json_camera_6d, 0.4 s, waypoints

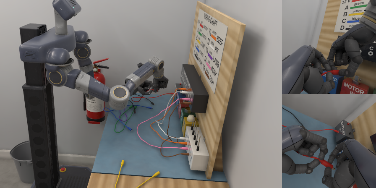R 95 -11 1558, -8 92 39, 41 -33 85, 2, tips 18 34 106, 19 58 108, 7 45 62, -10 43 56, -22 42 51. L 77 -23 1569, 94 35 1, -32 86 -40, 0, tips 17 -37 106, 19 -53 109, 6 -44 68, -10 -40 60, -21 -40 55. Base. Camera 786, 7 -91 -41
{"right": {"position": [0.095, -0.011, 1.558], "rotation": [-0.909, -0.225, 0.350, 0.409, -0.327, 0.852], "gripper": 0.002, "thumb": [0.018, 0.034, 0.106], "index": [0.019, 0.058, 0.108], "middle": [0.007, 0.045, 0.062], "ring": [-0.010, 0.043, 0.056], "little": [-0.022, 0.042, 0.051]}, "left": {"position": [0.077, -0.023, 1.569], "rotation": [0.147, -0.367, -0.918, -0.320, 0.861, -0.395], "gripper": 0.000, "thumb": [0.017, -0.037, 0.106], "index": [0.019, -0.053, 0.109], "middle": [0.006, -0.044, 0.068], "ring": [-0.010, -0.040, 0.060], "little": [-0.021, -0.040, 0.055]}, "base": [0.000, 0.000, 0.000]}

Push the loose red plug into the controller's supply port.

{"right": {"position": [0.095, -0.011, 1.558], "rotation": [-0.910, -0.225, 0.349, 0.408, -0.327, 0.852], "gripper": 0.010, "thumb": [0.018, 0.028, 0.106], "index": [0.018, 0.065, 0.108], "middle": [0.007, 0.043, 0.069], "ring": [-0.010, 0.042, 0.059], "little": [-0.022, 0.041, 0.054]}, "left": {"position": [0.077, -0.023, 1.568], "rotation": [0.146, -0.367, -0.919, -0.321, 0.861, -0.395], "gripper": 0.000, "thumb": [0.020, -0.055, 0.094], "index": [0.023, -0.035, 0.095], "middle": [0.006, -0.044, 0.064], "ring": [-0.010, -0.041, 0.056], "little": [-0.021, -0.041, 0.052]}, "base": [0.000, 0.000, 0.000]}
